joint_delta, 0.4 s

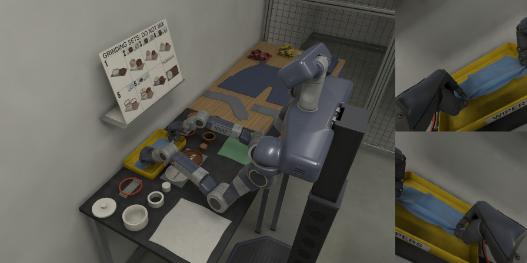R joints -3 34 -7 66 3 -48 14, 678 -104 40, 23 17 -96, 97 -2 23, 0, tips 14 32 125, 17 47 124, 7 45 62, -10 43 55, -22 42 51. L joints -8 35 -4 63 3 -47 12, 682 76 41, 22 -18 -96, -97 2 -23, 0, tips 14 -29 124, 18 -43 123, 7 -45 63, -10 -43 56, -22 -42 51. Torso joints 604. Base. Camera -92 982 1170, 38 -68 -63, -87 -49 1

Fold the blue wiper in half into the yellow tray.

R500500500506499484501500t503519494i503484493m500500500r500500500l500500500 L501499501507504485500499t505465486i505526482m500500501r500500500l500500500 B500500500
